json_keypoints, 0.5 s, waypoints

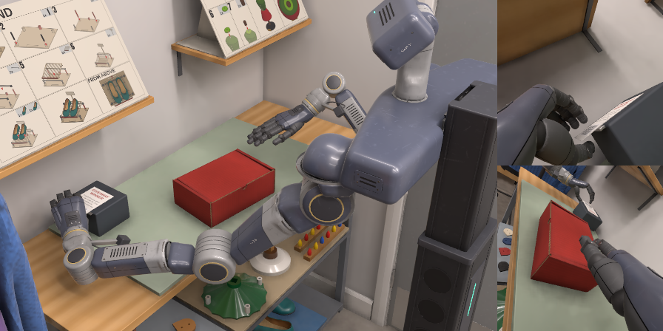R 470 -199 105, 13 22 -97, 48 84 26, 30, tips 55 104 74, 27 144 97, 5 154 102, -17 145 98, -40 121 88. L 728 344 92, 72 -44 -53, -46 28 -85, 26, tips 15 -26 125, 21 -67 126, 4 -67 126, -12 -68 121, -28 -70 109. Base. Camera -407 1090 1033, 52 -67 -53, -79 -61 0
{"right": {"points": [454.3, -225.5, 220.8, 457.7, -219.5, 98.4, 481.9, -177.9, 111.3], "thumb": [55.4, 103.7, 74.0], "index": [27.1, 143.5, 96.7], "middle": [4.7, 153.7, 102.0], "ring": [-17.4, 144.7, 97.8], "little": [-39.6, 120.9, 87.8]}, "left": {"points": [640.8, 397.1, 155.7, 717.1, 350.6, 72.4, 738.1, 337.9, 111.3], "thumb": [15.1, -26.2, 124.7], "index": [21.1, -67.1, 125.7], "middle": [3.8, -67.4, 125.7], "ring": [-12.1, -67.8, 121.4], "little": [-27.7, -70.0, 109.3]}, "base": [0.0, 0.0, 0.000]}

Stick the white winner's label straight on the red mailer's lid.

{"right": {"points": [454.4, -225.4, 220.7, 458.0, -219.3, 98.4, 482.0, -177.9, 111.2], "thumb": [56.1, 103.7, 73.9], "index": [27.2, 143.5, 96.6], "middle": [4.7, 153.6, 102.1], "ring": [-17.3, 144.5, 98.0], "little": [-39.5, 122.7, 85.1]}, "left": {"points": [640.6, 397.2, 155.8, 720.7, 348.5, 79.5, 734.1, 340.3, 104.4], "thumb": [15.1, -34.7, 124.7], "index": [21.1, -56.5, 125.8], "middle": [3.8, -57.7, 125.8], "ring": [-12.1, -59.8, 121.5], "little": [-27.8, -61.9, 109.3]}}
